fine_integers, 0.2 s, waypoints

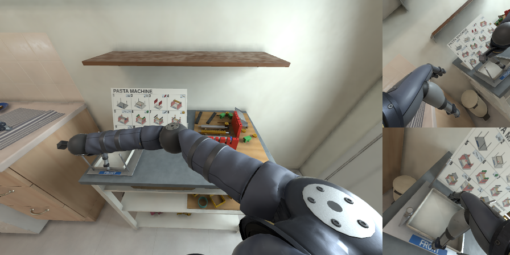R 659 41 35, 0 0 -100, 81 -59 0, 96, tips 15 -20 119, 21 111 121, 5 110 123, -12 110 120, -28 104 102. L 693 321 254, 24 -29 -93, -59 72 -38, 96, tips 15 12 123, 21 -106 124, 4 -106 125, -13 -107 122, -28 -104 102. Base. Head -33 39. Camera 122 -47 540, 65 -43 -63, -55 -84 0
65931,4075,3523,27956,14294,-10,9600,1537,-1978,11925,2144,11117,12104,456,11046,12333,-1218,11033,12027,-2800,10425,10228,69344,32146,25415,-10015,27920,-5462,9600,1508,1202,12308,2107,-10567,12423,401,-10621,12530,-1250,-10689,12155,-2810,-10439,10221,0,0,0,-5821,6772

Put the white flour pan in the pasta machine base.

66031,3939,3219,27973,14458,237,9600,1335,-1114,12152,2071,9960,12466,519,10312,12462,-1206,10607,12149,-2795,10426,10258,69338,32141,25428,-10013,27917,-5459,9600,1508,1202,12308,2107,-10566,12423,401,-10619,12530,-1251,-10691,12154,-2810,-10437,10222,-1,-1,1,-5803,6775
